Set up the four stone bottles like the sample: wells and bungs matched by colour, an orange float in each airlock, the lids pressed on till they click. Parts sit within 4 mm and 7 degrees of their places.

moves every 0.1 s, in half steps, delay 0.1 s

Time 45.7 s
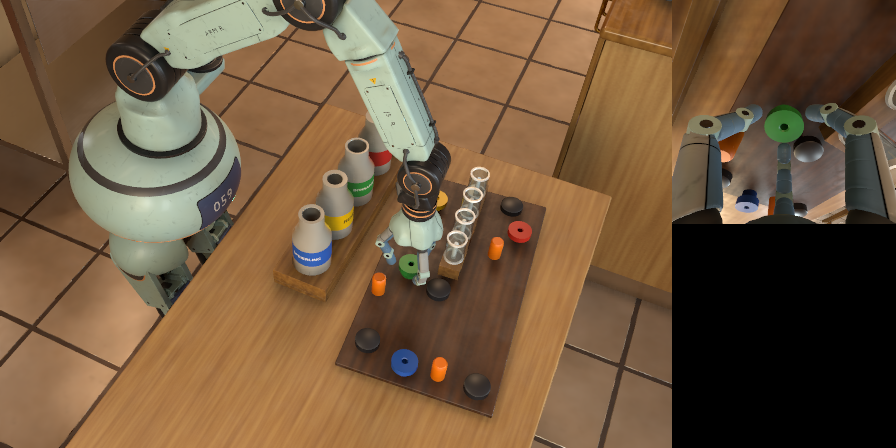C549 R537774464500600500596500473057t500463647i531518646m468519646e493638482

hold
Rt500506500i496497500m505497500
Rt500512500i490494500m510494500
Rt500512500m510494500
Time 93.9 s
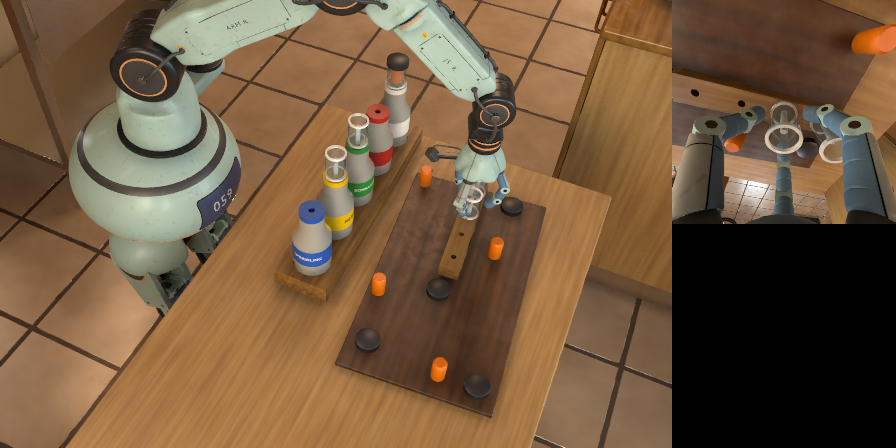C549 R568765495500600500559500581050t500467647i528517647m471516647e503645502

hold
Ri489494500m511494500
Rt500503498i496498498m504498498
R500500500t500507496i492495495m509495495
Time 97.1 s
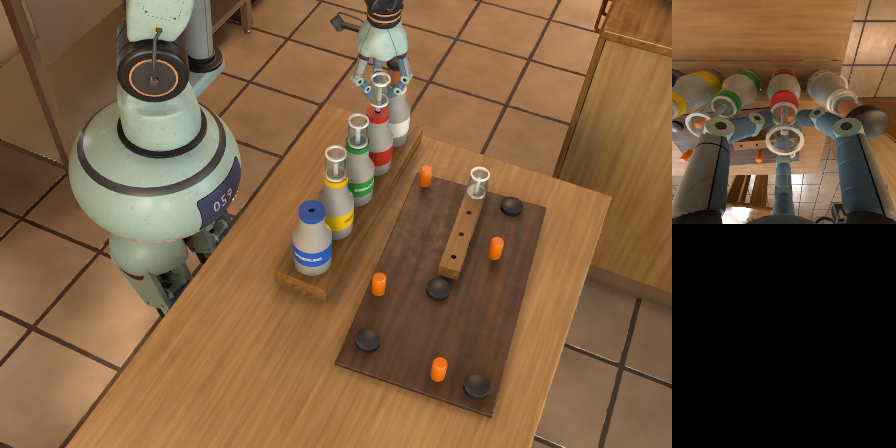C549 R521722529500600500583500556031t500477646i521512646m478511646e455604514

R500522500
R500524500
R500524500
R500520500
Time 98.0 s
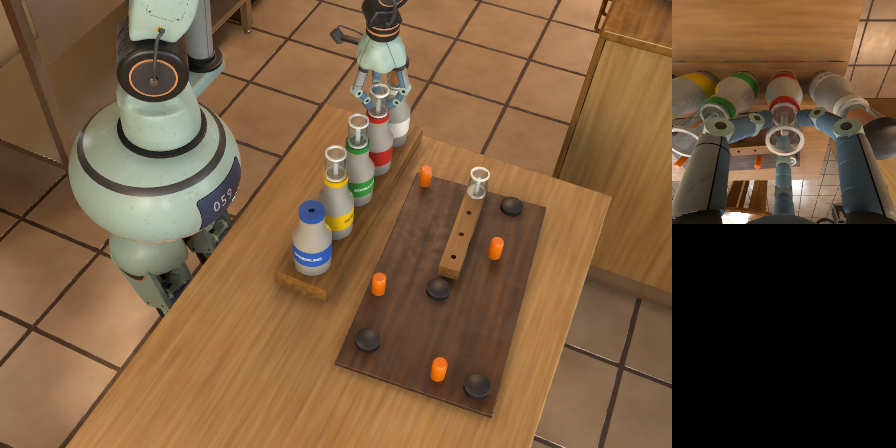C549 R521729529500600500583500556032t500477646i521512646m478512646e460606515

R500500500t500501500i499500500m500499500
R500498500t500498500i502501500m498501500
R500494500t500496500i503502500m496502500
R500476500t500491500i507504500m494504500
R502454499t500491500i507504500m494504500
R513438494t500494500i504502500m496503500
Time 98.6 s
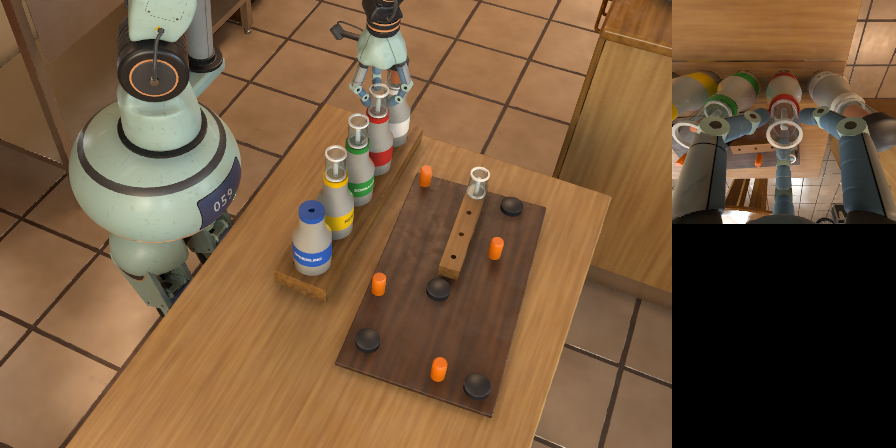C549 R521725529500600500583500556043t500471646i526515646m474514646e458605514

R528440490t500498500m499501500
R557470480
R583506471
R593536468
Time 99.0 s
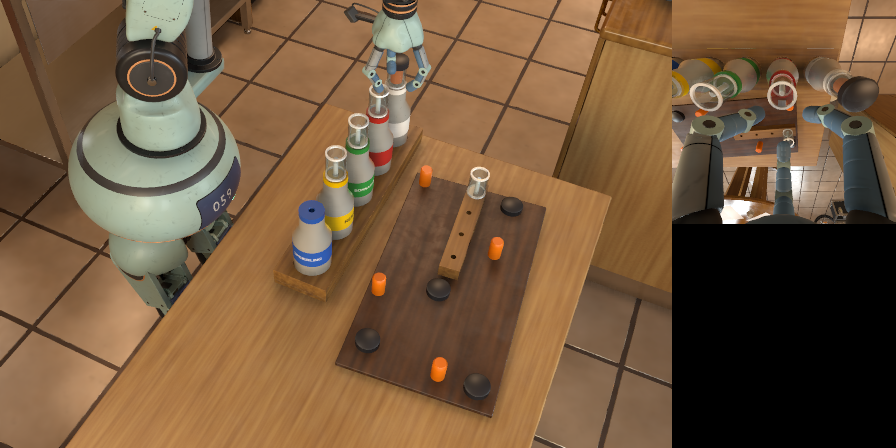C549 R530716526500600501583499556050t500467646i528516646m471516646e457605513

R593550468
R589558468
R585562470
R585566470
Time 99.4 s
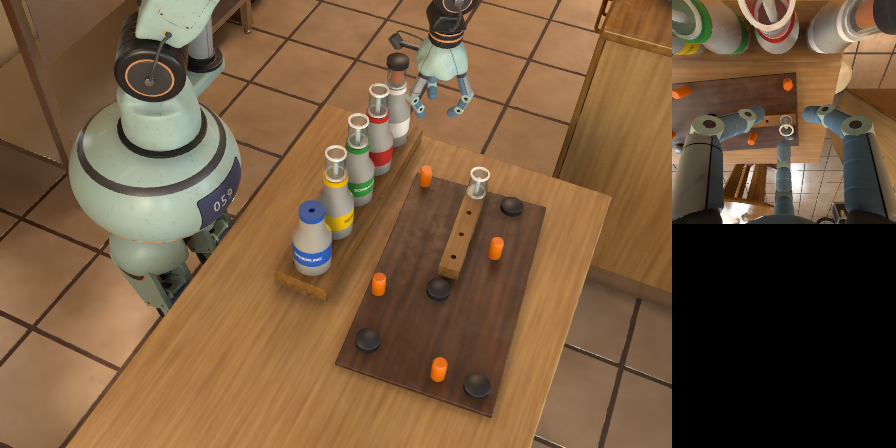C549 R550727519499600501583500556050t500467646i528516646m471516646e475615513

R585568470
R584570472
R576570474
R557562480
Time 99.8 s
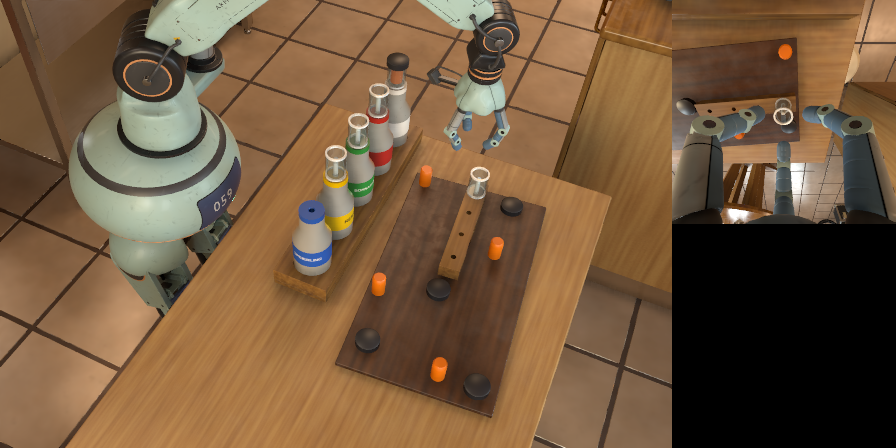C549 R568741512499600501583500556050t500467646i528516646m471516646e493630510

R536550489
R517530495
hold
R500500500
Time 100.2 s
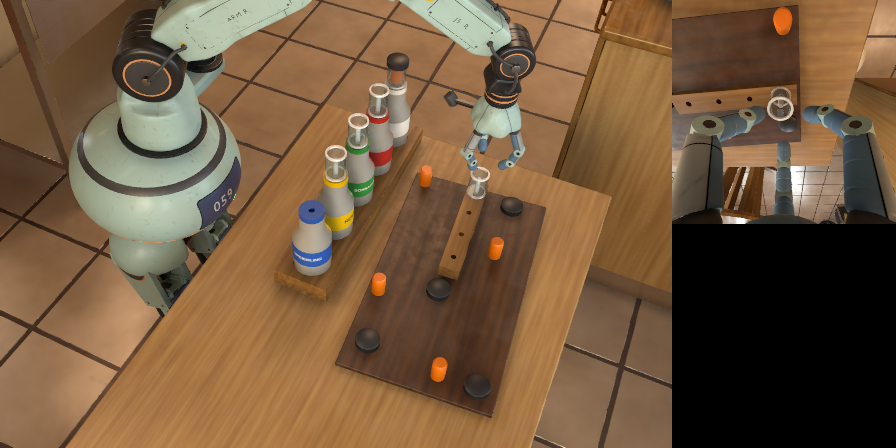C549 R575750510500600501583500556050t500467646i528516646m471516646e501641509

hold
R500504500
R495520498
R489540496
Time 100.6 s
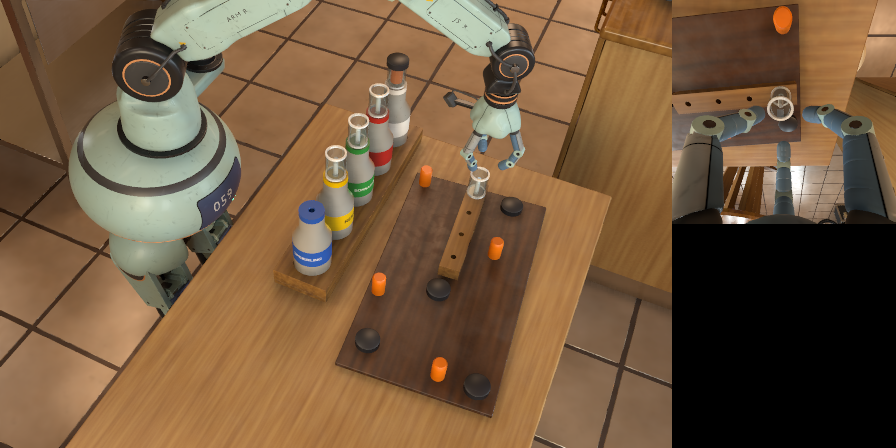C549 R575751510500600500583500556050t500467646i528516646m471516646e501641509

R491550495
R497550499
R500544500
R500536500
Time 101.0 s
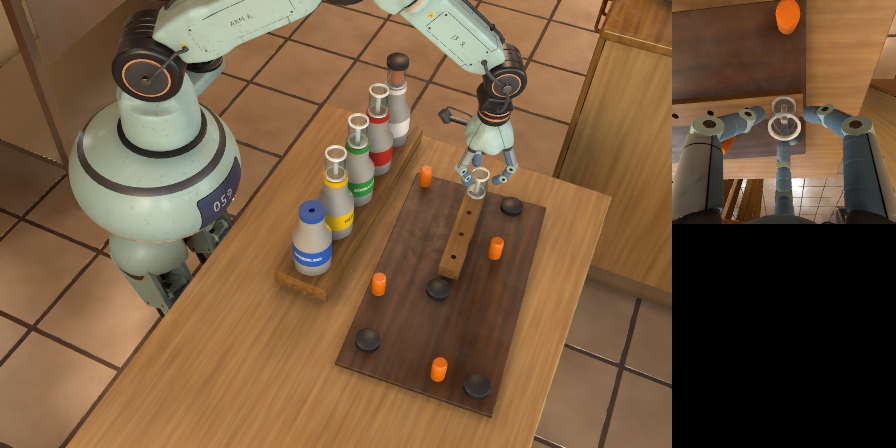C549 R573761509500600501583500556050t500467646i528516646m471516646e503645509

R500520500
hold
hold
R498500501498500501500t500505500i496498500m505498500
Rt500512500i491495500m510495500
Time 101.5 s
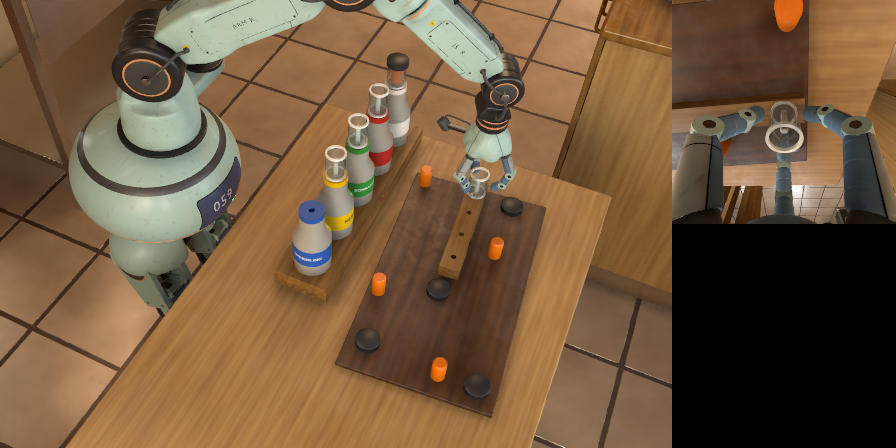C549 R573765509500600500583500556050t500467646i528516646m471516646e505648509

Rm510495500
Ri491495500m508495500
Rt500502499i497498499m504498498
R500496500t500506497i492495496m509495495
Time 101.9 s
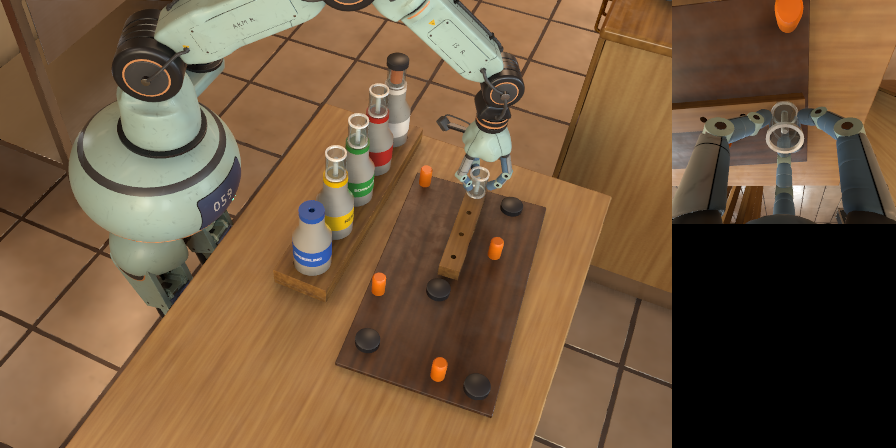C549 R573765509500600500583500556034t500476647i522513647m478513647e505648509

R500480500t500510495i487493493m513492493
R497458499
R485436491m511493495
R468424481i488494495
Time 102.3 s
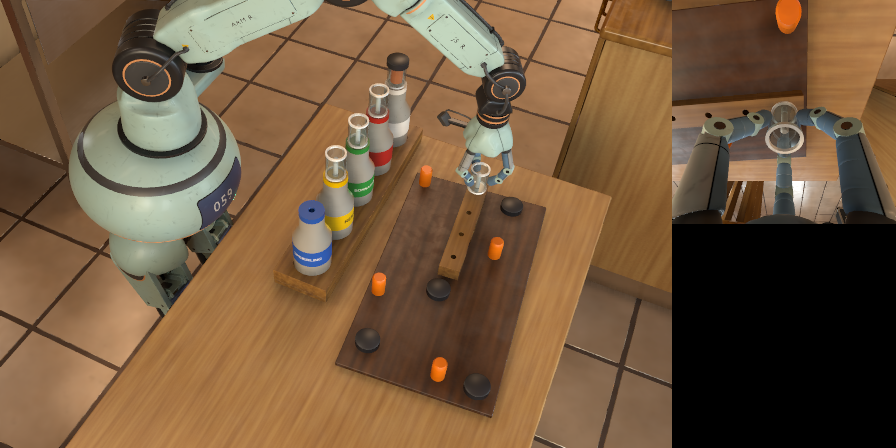C549 R573760509500600500583500556032t500476646i521512646m479512646e503645509

R448428470
R431436462500500500500
R423444457
R420450456
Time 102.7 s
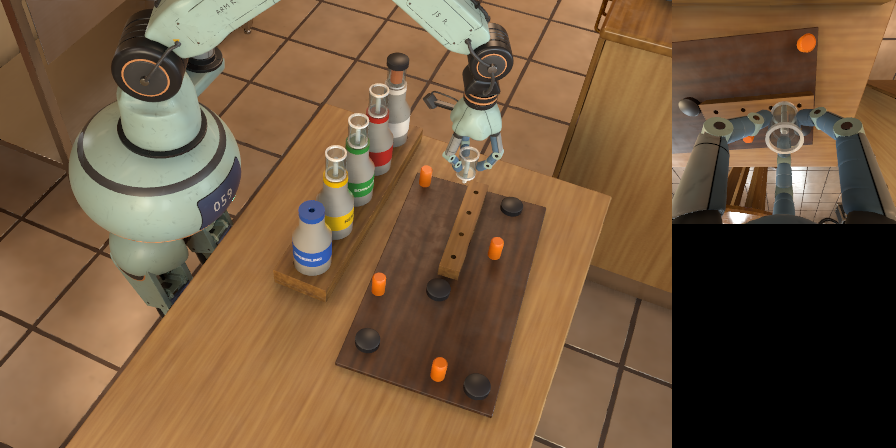C549 R562745503501600500583500556032t500477646i521512646m479512646e492630506

R419452454
R419454454
R418456452
R416458451
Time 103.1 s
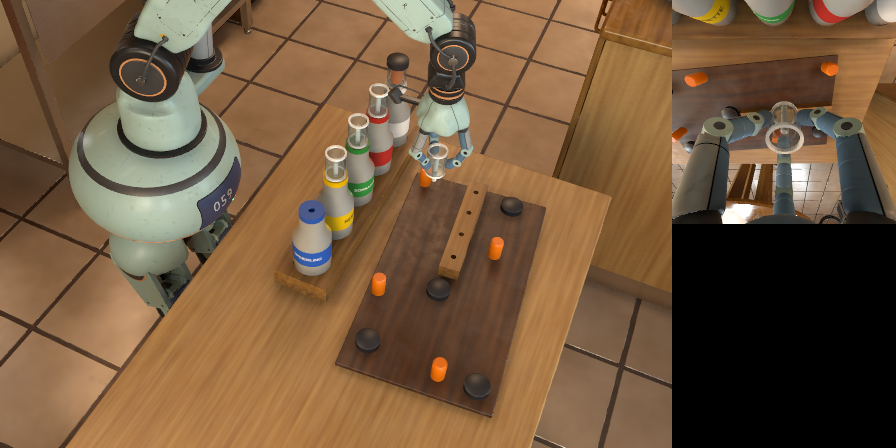C549 R545735494501600500583499556032t500477646i521512646m479512646e477617502

R417460453
R416460451
R416464451
R416466451
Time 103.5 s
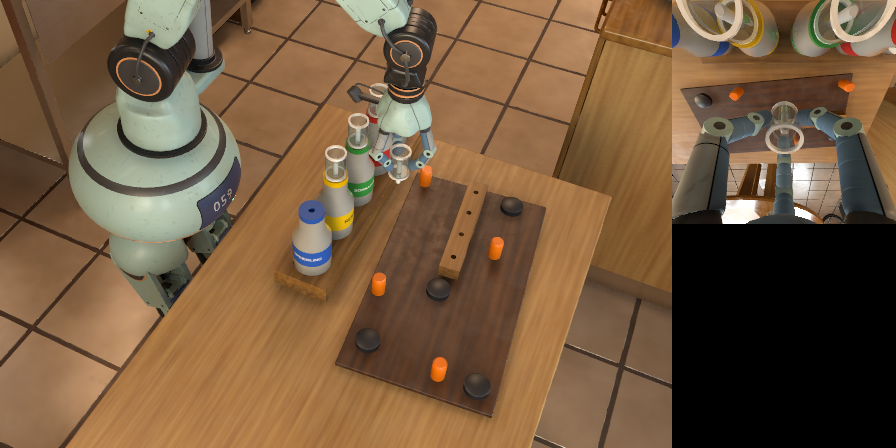C549 R527725483501600500583499556032t500477646i521512646m479512646e461607500

R416470451
R412472449
R413480450
R414488452
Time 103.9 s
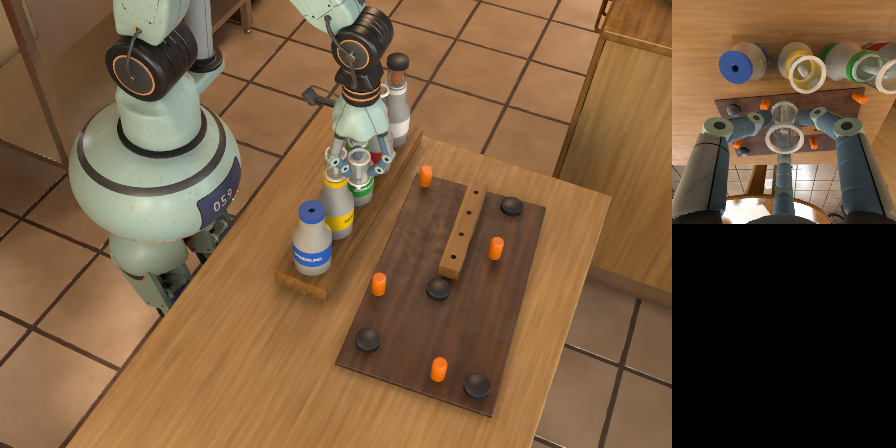C549 R508719473501600500583499556032t500477646i521512646m479512646e445602501

R431498460
R450506469
R476506484
R493502494
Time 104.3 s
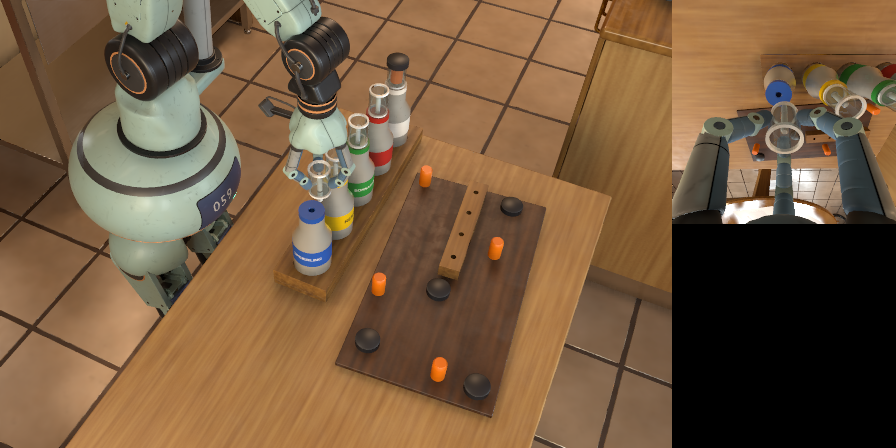C549 R493718464501600500583499556032t500477646i521512646m479512646e437600503

hold
hold
R494512502
R489522505
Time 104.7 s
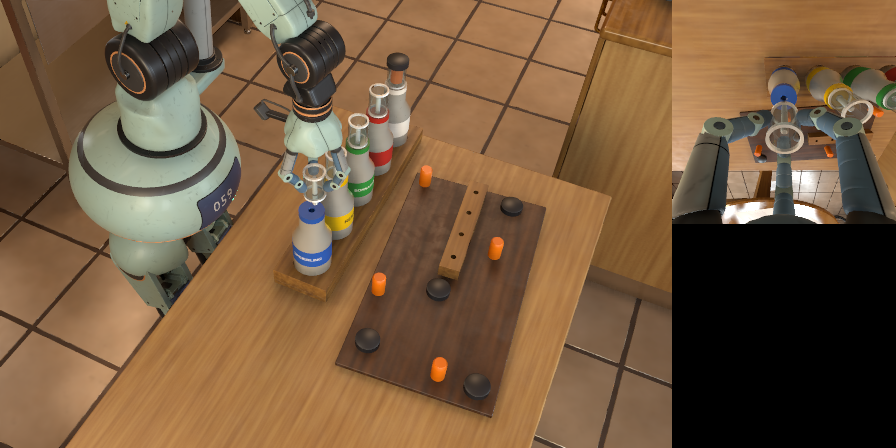C549 R492718464500600500583500556032t500477646i521512646m479512646e437600503

R491522504
R498516501
R500514500
R500516500
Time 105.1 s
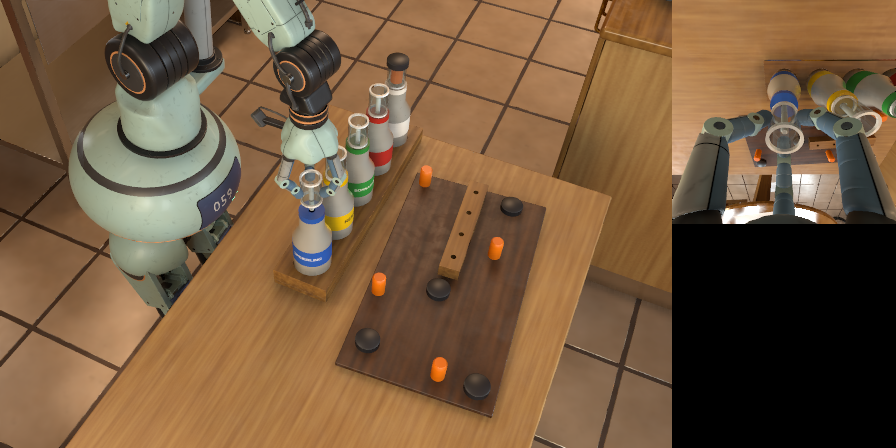C549 R490723464500600500583500556032t500477646i521512646m479512646e438600501

R500520500
R500524500
R500524500
R500518500
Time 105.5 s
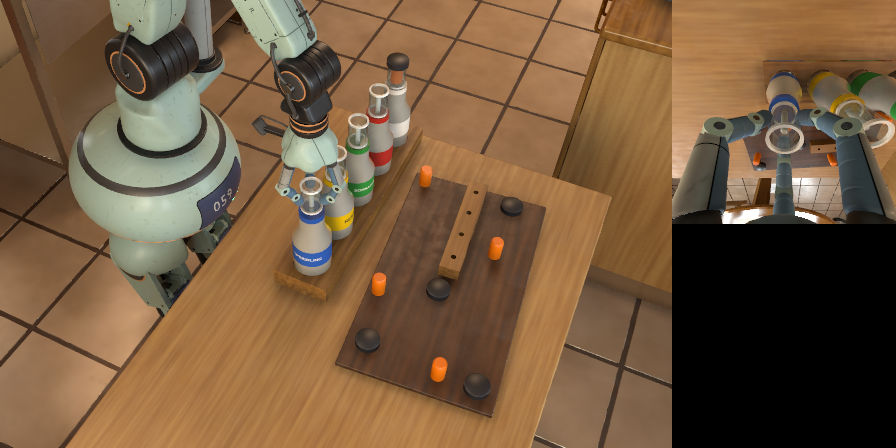C549 R490727464500600500583500556032t500477646i521512646m479512646e441601499

R500510500
hold
R500504500
hold
Rt500506497i491495496m508494496
R500502500t500502499i497498499m503498499
R500500500t500499500i501501500m499501500
R500498500t500497500i503502500m497502500
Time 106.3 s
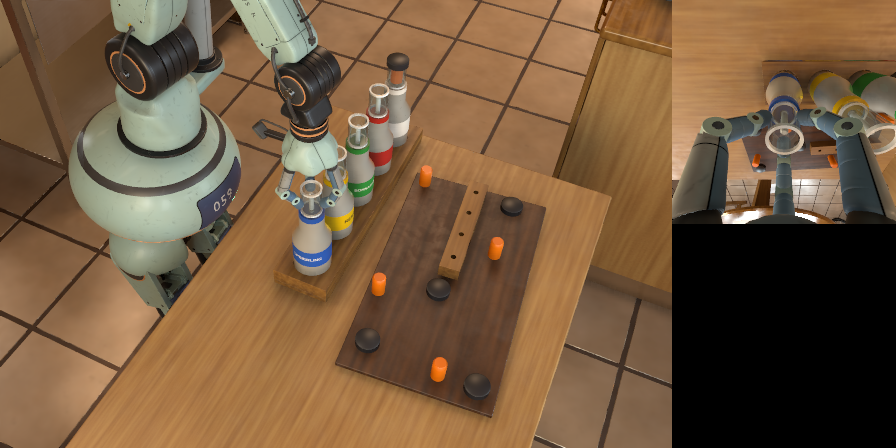C549 R490729464500600500583500556033t500476646i522512646m479512646e443601498

R500494500t500495500i504503500m496503500
R500474500t500492500i506504500m493504500
R501452497t500494501i505503501m495503501
R510430489
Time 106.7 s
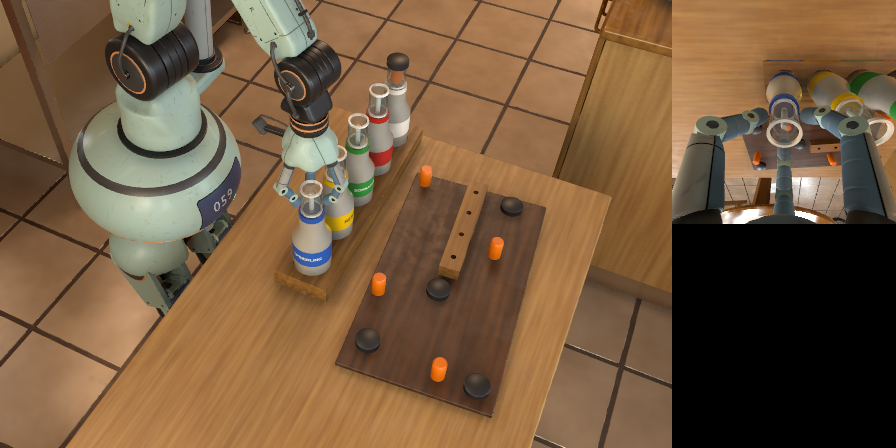C549 R490725464500600500583500556045t500469646i527516646m474516646e441601500

R523424477
R544450455
R562490436
R573524427
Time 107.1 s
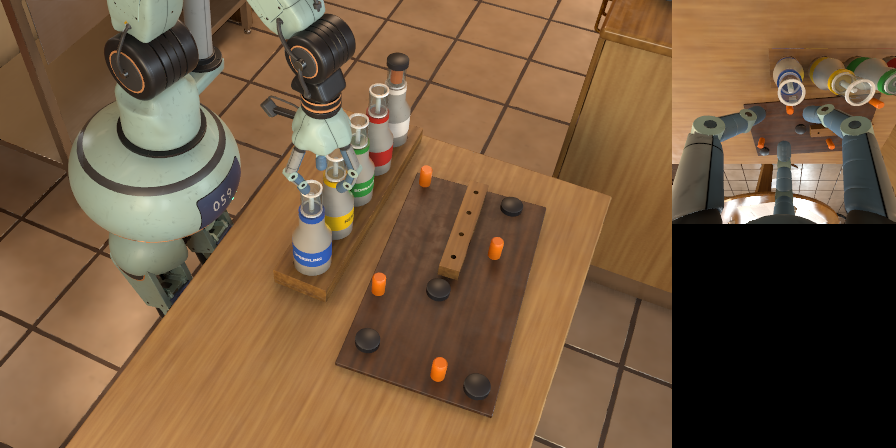C549 R497712457500600500583500556050t500467647i529517647m472517647e438600502

R573542427
R568554431
R567560432
R567566432
